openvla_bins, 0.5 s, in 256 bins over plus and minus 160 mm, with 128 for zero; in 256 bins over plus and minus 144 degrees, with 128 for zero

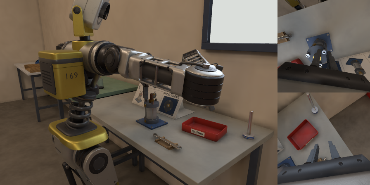R 281 54 820, 41 84 35, 28 25 -93, 32. L 38 23 1124, 2 96 26, -16 -26 95, 20. Base. Camera 473, -2 -96 -26

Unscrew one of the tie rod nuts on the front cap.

128 128 128 128 128 128 75 128 134 130 128 138 131 47 128 128 128
